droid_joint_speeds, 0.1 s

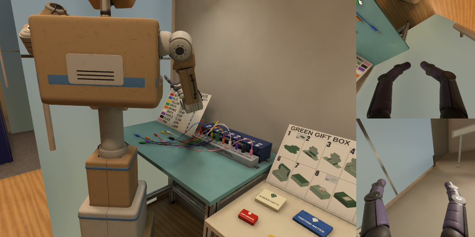R joints 23 14 -13 63 -7 62 48, 543 -234 1249, 52 38 77, -37 -71 60, 126, tips 0 -75 146, 0 74 147. L joints 120 17 -115 136 -72 -5 130, 342 199 1130, 33 10 -94, -27 96 1, 20, tips 0 18 146, 0 -18 147. Torso joints 669. Base. Camera -833 -297 1352, 96 2 -29, 3 -100 3

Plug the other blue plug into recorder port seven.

[-0.37, 0.07, -0.03, 0.84, 0.45, -1.15, 0.95, 0.00, 0.000, 0.000, 0.000, 0.000, 0.000, 0.000, 0.02, 0.01, 0.01, 0.00, 0.00, 0.02, -0.01, 0.84, 0.000, 0.000, 0.000, 0.000, 0.000, 0.000, -0.007, 0.000, 0.000, 0.00]
